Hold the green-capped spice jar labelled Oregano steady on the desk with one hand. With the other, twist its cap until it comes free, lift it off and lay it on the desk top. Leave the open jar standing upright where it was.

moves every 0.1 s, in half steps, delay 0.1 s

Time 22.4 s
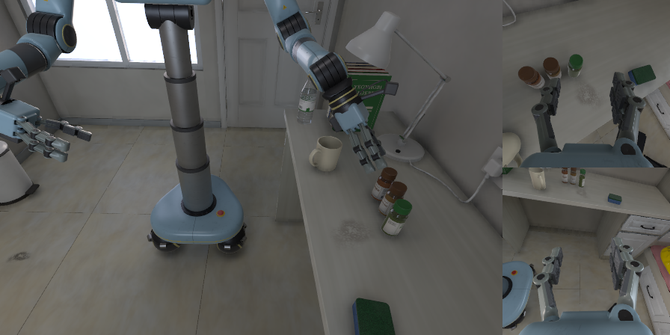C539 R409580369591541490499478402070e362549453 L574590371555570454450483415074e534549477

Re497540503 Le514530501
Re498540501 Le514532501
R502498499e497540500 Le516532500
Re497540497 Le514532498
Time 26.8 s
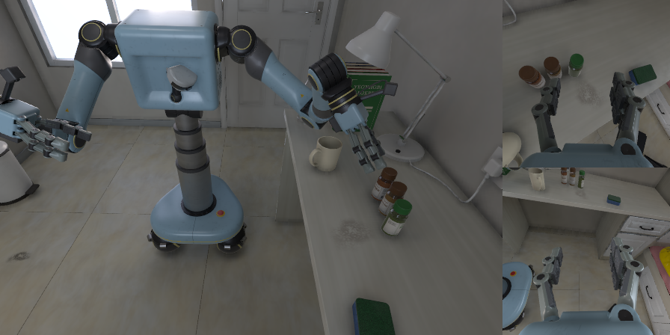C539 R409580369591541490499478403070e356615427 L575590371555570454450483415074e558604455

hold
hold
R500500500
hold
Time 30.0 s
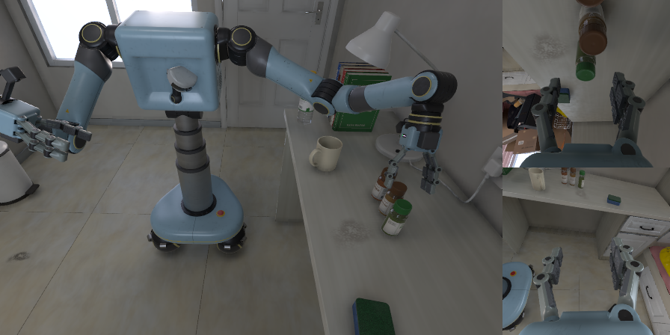C539 R409580369591541490499478403070e356615427 L596608365495592461599500486074e563589451

L496546477
L496538483
L498526489
L499514496
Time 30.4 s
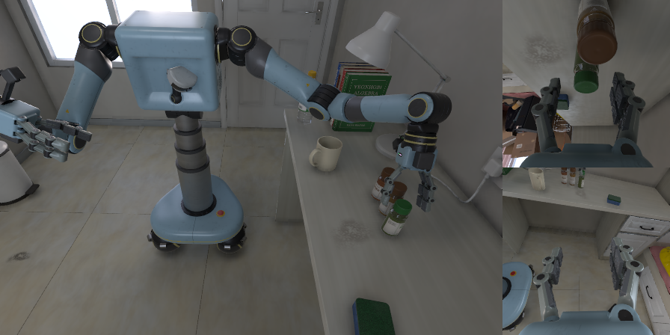C539 R409580369591541490499478403070e356615427 L595617361495592461599500486074e560591448

hold
hold
L500498500500500500460
L500498500500500500460
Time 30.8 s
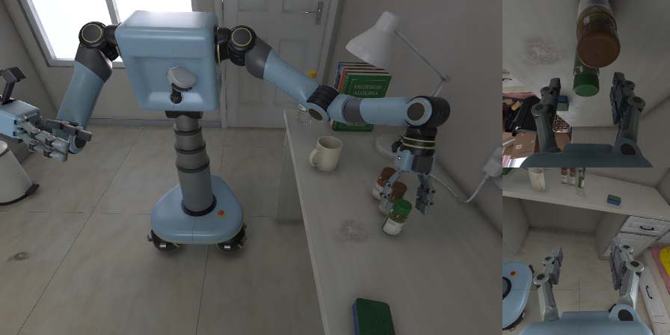C539 R409580369591541490499478403070e356615427 L595618361495592461599500486072e560592448

L498498501500500500460
L500498503500500500460
L501498502500500500460
L500500500500500500461
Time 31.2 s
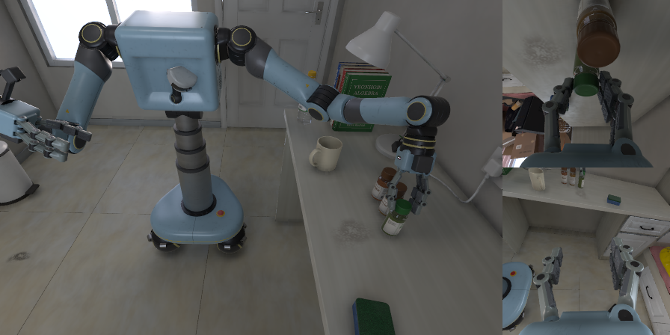C539 R409580369591541490499478403070e356615427 L595618361495592461599500486038e560591448

hold
hold
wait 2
R505510496502502499500 L500486500
R509522489502504496500 L497470500
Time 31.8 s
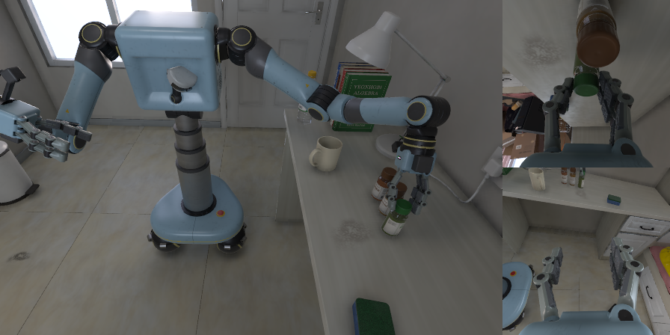C539 R409580368591540490499478402070e356616428 L595617361495592461599500486038e560591448

R513534484503504495500 L487456498502502499500
R517542480505506493500 L471452494503506500500
R522554476506506492500 L442466484504512502500
R523560472505508490500 L415486475507516502500
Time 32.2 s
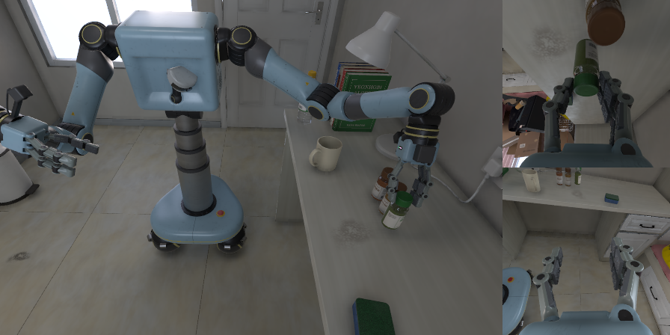C539 R413589364592536488494482402070e360620431 L589608359493593463598500482038e558589443

R525564471506510492500 L399502471507520502500
R526566469506510492500 L393508471506520500500
R529568470505510490500 L391512472504520502500
R529570470505512490500 L390514473503520503500
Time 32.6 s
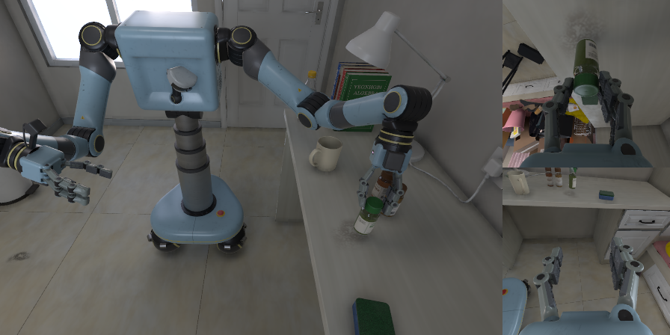C539 R419604357594530483487487402070e366626435 L566610353488594469595502468038e549595436

R526568469506512492500 L390514473503520503500
R528568471506512492500 L391514475500520503500
R529568470506514492500 L391514475500518503500
R532568470506514492500 L391516478500518503500
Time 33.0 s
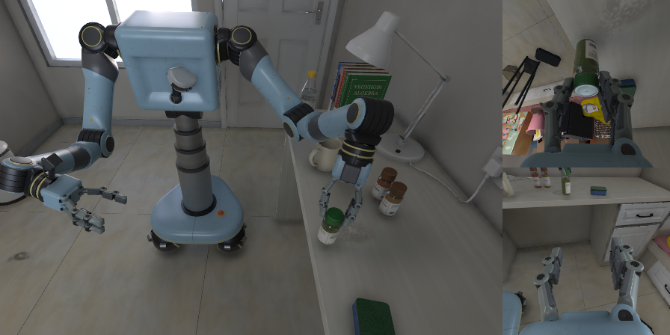C539 R426619351594525476477493403070e372629439 L543614347482594472589503455038e537601430

R534564468505512493500 L391516478498518501500
R535562470506512495500 L392516479498518501500
R536556474506512495500 L391514480498518501500
R534546478505510496500 L389514482498516501500
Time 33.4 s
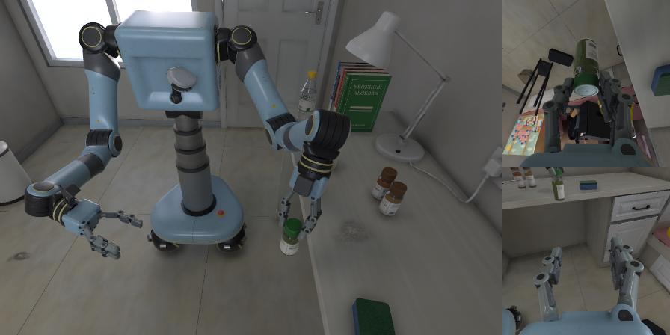C539 R433632344593522470469499405070e378629440 L520617342478594474582503443038e522605425

R534534481503508497500 L391514483498516504500
R531522484 L392514485498516504500
R528512489 L390514486498516501500
R520504493 L389512487497514500500
